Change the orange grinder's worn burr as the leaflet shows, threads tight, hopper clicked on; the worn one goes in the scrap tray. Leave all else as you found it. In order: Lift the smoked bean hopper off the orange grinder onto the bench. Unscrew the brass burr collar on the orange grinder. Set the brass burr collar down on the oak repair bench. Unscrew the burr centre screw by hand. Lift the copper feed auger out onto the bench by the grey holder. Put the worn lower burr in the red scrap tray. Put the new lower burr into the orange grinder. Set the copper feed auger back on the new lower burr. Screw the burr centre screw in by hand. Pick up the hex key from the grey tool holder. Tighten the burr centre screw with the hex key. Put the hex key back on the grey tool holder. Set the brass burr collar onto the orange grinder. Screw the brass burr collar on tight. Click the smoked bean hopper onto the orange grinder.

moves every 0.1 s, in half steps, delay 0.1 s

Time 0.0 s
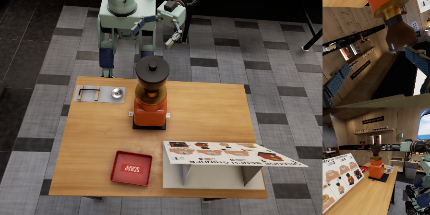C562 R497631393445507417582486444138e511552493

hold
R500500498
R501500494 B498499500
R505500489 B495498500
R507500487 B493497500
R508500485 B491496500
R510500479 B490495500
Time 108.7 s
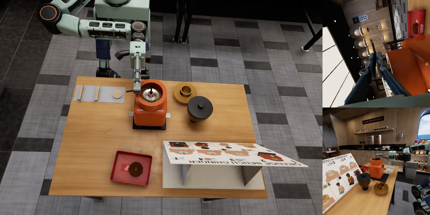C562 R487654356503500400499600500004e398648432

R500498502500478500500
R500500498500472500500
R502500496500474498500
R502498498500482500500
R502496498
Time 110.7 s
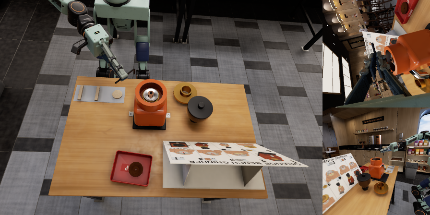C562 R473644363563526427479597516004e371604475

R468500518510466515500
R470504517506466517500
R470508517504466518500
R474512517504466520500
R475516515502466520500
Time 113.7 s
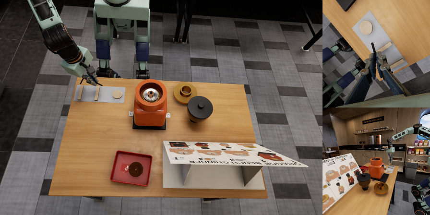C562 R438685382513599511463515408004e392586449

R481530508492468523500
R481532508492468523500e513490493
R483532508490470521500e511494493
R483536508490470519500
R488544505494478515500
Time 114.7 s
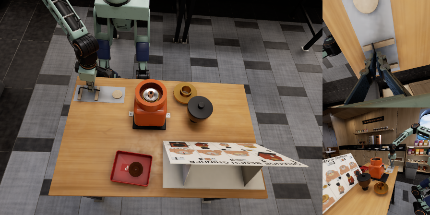C562 R431704385485599500498500400004e398585443

hold
hold
R500506502502500500510
R500506502502500500509
hold
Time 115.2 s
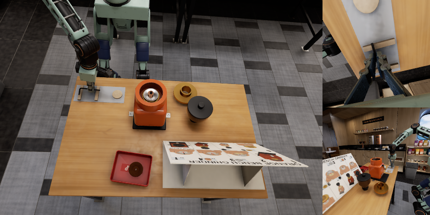C562 R431705386484599500499500400015e398586443

hold
hold
hold
R502470500e497488512
R508440499500502498500e498472522
R532424503495512494500e507458527
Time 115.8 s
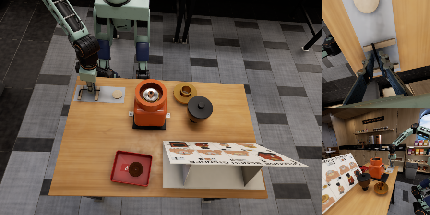C562 R432702385484599501499500400015e398585443

R559424504491520491540e517454524
R575428504489526489540e522456520
R583432505489528487540
R587436505490528485540
R589434504488528485539
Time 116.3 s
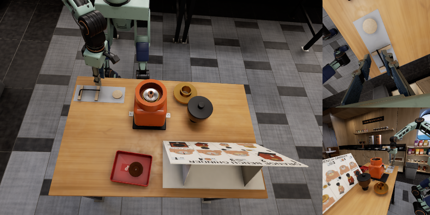C562 R447682386492599494480493402039e403573450

R589432504488530485500e532460521
R587434505488530485500e532462521
R587432503488530485500e537460522
R587434505488528485500e541460522
R587436505488528485500e543462524
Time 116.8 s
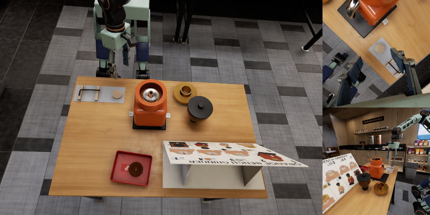C562 R471663387502599483452486413078e413561456

R589436502488530485500e549462525
R589444502488530485500e555464522
R591456500486530485500e558466520
R591472500484530486500e564470517
R589486500486530483500
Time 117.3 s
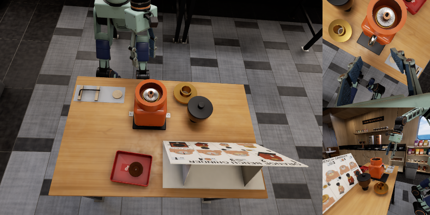C562 R496648388508595471428485432078e428550462

R588500499486532483500
R588510497486532483500
R588522497486532483500
R584532495484532484500e569508472
R584540495484532484500
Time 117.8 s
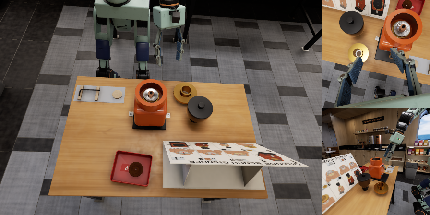C562 R519648387510589456409490459078e448546462

R580546495486530483500
R574564496486526485500
R562582495489522489500
R542596495493516493500e564554439
R520600498495508494500e546554445
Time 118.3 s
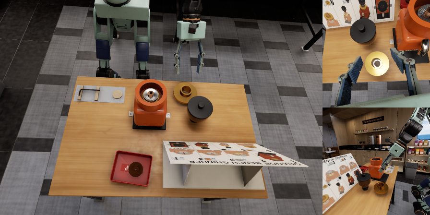C562 R540664386507582444401498486078e469554449

R504584500
R500562500
R498534500
hold
hold
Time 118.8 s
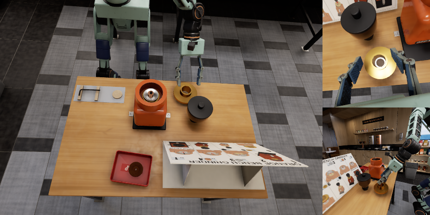C562 R543683386506581442401500490078e477565440

hold
R500518498500500500490
R500536498
R500548500
R500548500
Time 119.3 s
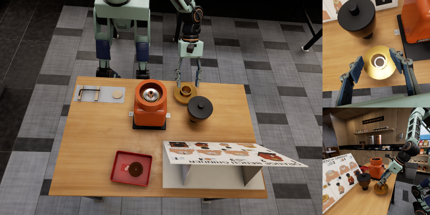C562 R543687386506581442401500489068e478567438

R500542500
R500534500
R500520500
hold
hold
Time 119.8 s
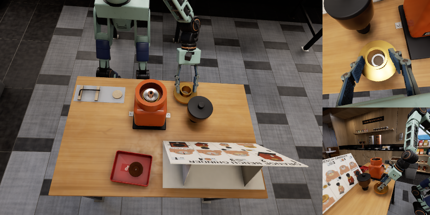C562 R543697386506581442401500490068e482573434

R500498500500500500475
hold
hold
hold
hold
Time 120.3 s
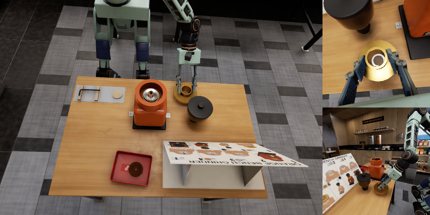C562 R543697386506581442401500490055e482573434

hold
hold
hold
R500474500
R500444500
R500412498
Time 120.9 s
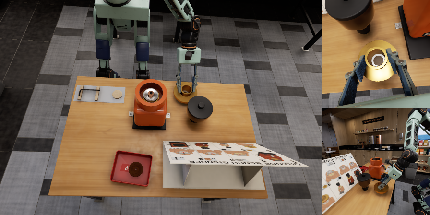C562 R543694386506581442401500489055e481572434

R498396500e464444540
R500388502
R500390500
R500392500
R498392498
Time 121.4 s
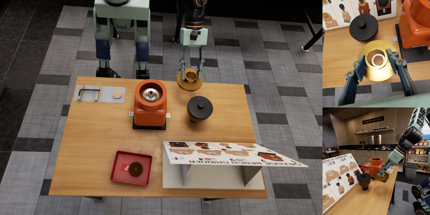C562 R543664386506581442401500489055e471555449

R491390493e467466544
R480398486498502500500e464472540
R456418469
R435440455498502500500
R418468445498504500500
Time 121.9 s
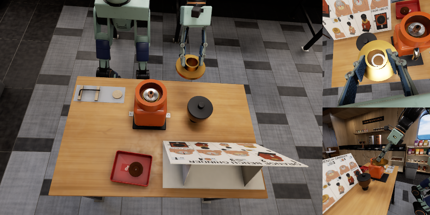C562 R534641380506581442400500490055e460547460

R415490443
R413500441500504502500
R413500441500504502500
R415502443498504500500e465506490
R420502446498504500500e464508488
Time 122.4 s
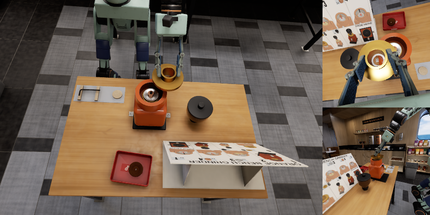C562 R513641366504581442400500493055e453546461

R435502457e475506491
R457498470498502500500
R476496486
hold
hold
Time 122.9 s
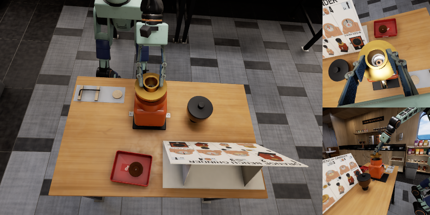C562 R500642357503581441400500495055e446548459

hold
hold
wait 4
R502508504
R505522506
R502524504
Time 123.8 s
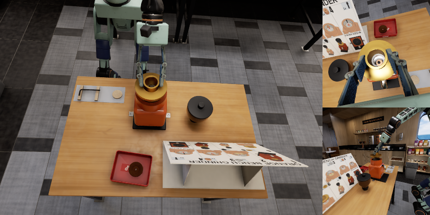C562 R501642357503581441400500495055e447548458

R500518502
R500516502
R500514502
R500506502
hold
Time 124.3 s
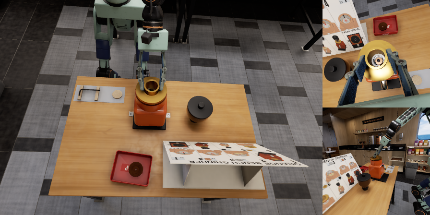C562 R501649357503581441400500495055e448549456

hold
R502500502500516500500
R502498502500528500500
R502498502500520500500
hold
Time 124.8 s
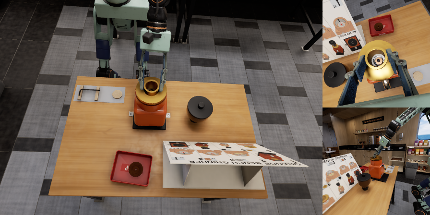C562 R501649357495581441400500508055e451550455

hold
R500500500500500500510
R500500500500500500507
hold
R500502500
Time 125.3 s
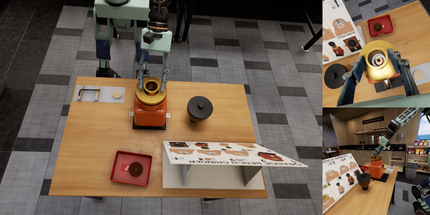C562 R501649357495581441400500509062e452550454

R500498502
R500478504
R499460510500500500460
R501468526500500500460
R502490538500498500460
R503500528500498500460
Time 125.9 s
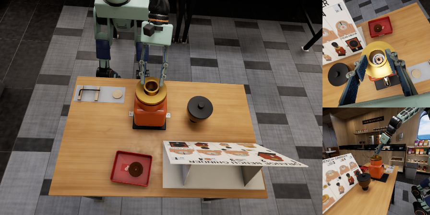C562 R501643360495581441400500509045e451547459

R501500512502500500469
hold
hold
hold
hold
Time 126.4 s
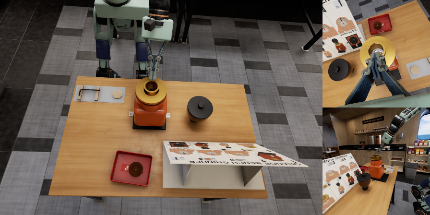C562 R502643364496581442400500508000e452546462

hold
R498512498
R504522496e500510480
R530518483498500500500e506520461
R552510462
R541510437500500500500
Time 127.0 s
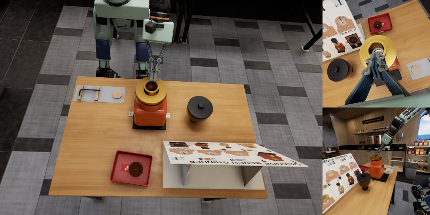C562 R506645363495581441400500508000e453549455

R504512425
R457510440
R424508462
R407508500
R419510535
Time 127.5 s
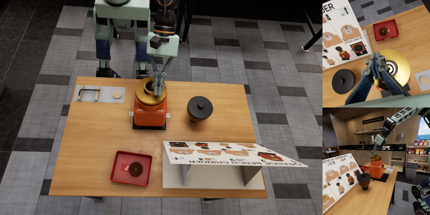C562 R504645349496581441400500508000e451553449

R460506559e484470552
R500506574
R545506561
R576504536
R592506498
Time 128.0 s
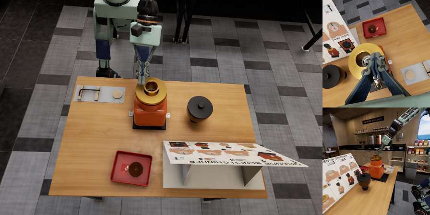C562 R493646362494580441400499510000e449546461

R582510463
R542510437
R502510427
R457508440e477520470
R424506462
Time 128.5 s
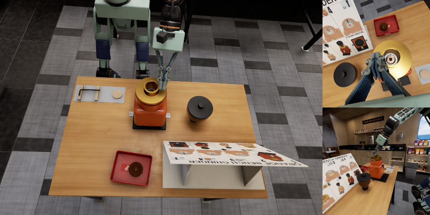C562 R510646354495581442400500508000e455553449

R407508500
R421508535
R460506561
R498508575
R545506563
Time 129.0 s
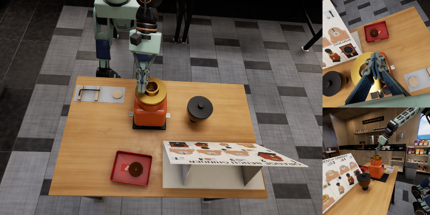C562 R491646356495580441400500509000e448547460

R577506538e521504494
R593508500
R579510463
R540510437
R502510427
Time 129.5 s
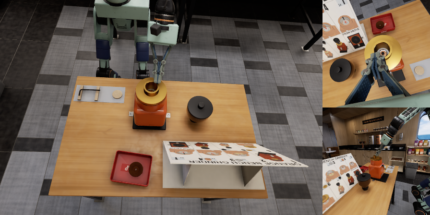C562 R508646361495581441400500508000e453550455

R457508440
R426508464
R409508500e460484524
R419508533e465474544
R456506559
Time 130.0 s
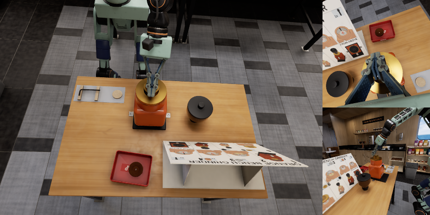C562 R498647349495581441400500508000e449553450

R498506575
R543508564
R574506548
R572504528
hold
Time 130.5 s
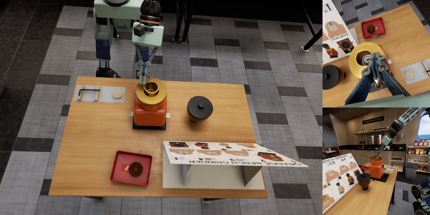C562 R493647362491580440401497512000e450547460

hold
hold
R498496496502498498540
R497488494500500500540
R498486482500500500540
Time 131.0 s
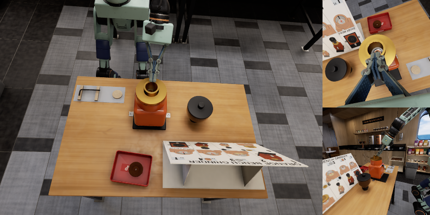C562 R502647364495581442400500508000e451547460

R499488472500500500540
R497494468500500500540
R497496474500500498540
R498498486500500498527
hold
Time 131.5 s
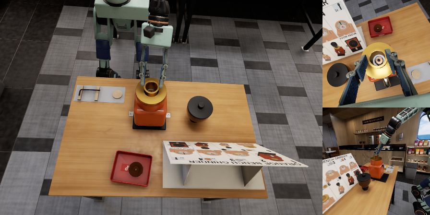C562 R501644358495581442400500508058e450549456

hold
hold
R500514500
R500528500e500508484
R500532500e500510482
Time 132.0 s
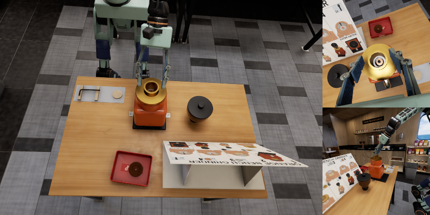C562 R501645357495581442400500508070e450549456

R500526500e502508486
R502514502e503504492
R500504500e502502498
Re500502500
R500500500500500500473
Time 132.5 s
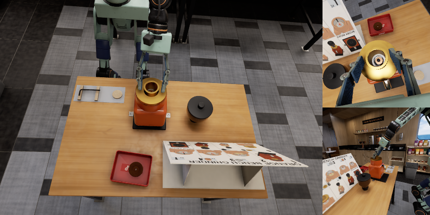C562 R501651357495581442400500508070e451551453

R500500500
hold
hold
hold
hold
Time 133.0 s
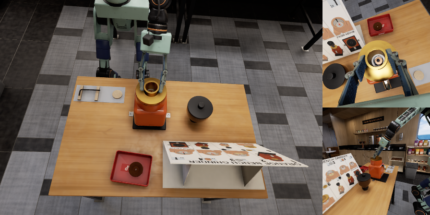C562 R501651357495581442400500508055e451551453

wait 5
R500502498
hold
hold
R502502498500516500500
R502502498500534500500
R502502498500542500500
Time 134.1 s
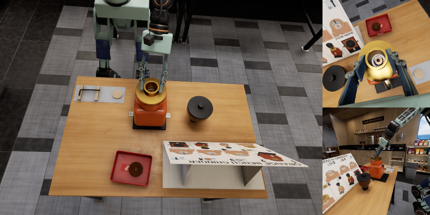C562 R501651357487581443402499520055e454552451

R502500502500542496500
R504500504500544496500
R507500507500540498500
R507500507500526498500
hold
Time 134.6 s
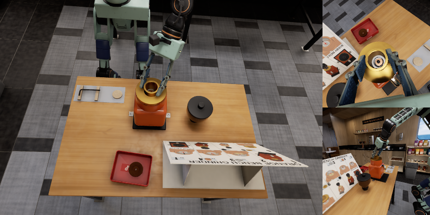C562 R501651356470580448413499549054e462557445

hold
R505500506502504498511
hold
R504500504
hold
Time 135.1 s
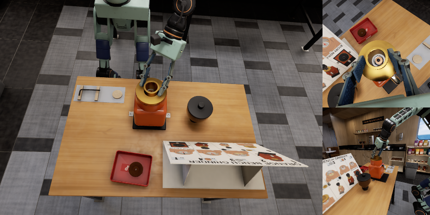C562 R502651357470581449414500550066e462557445

hold
hold
R500472500
R504448502498498500500e490486515
R529452509496486500500
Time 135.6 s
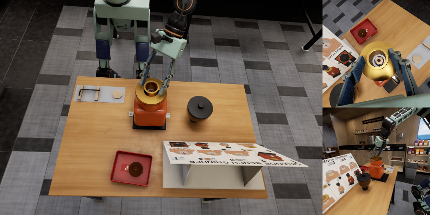C562 R502647357470581449414500551066e462556445

R556474514496474500540
R572488518496466502540
R575494520496464502540
R575498520494464501540
R579500522494464501540
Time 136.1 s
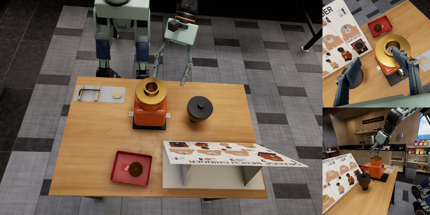C562 R520641362486578439403501523101e463552451

R579502522494464501530e504500502
R577506520496464500500
R578522518496464500500
R578540516496466500500
R565566507496474498500
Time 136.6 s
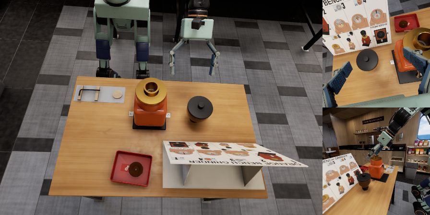C562 R540645367505575435400500492131e465553450

R546584497498484498500
R531598493e531548450
R521594490500496498500e527550453
R511576491e522540463
R505554493
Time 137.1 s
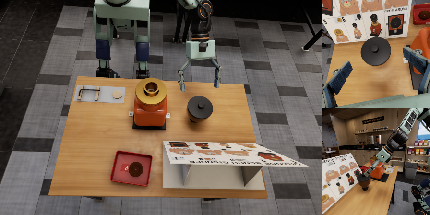C562 R550668366512575435402500481131e473564439

R502528496
hold
hold
hold
R503516488500500500490
R505534475
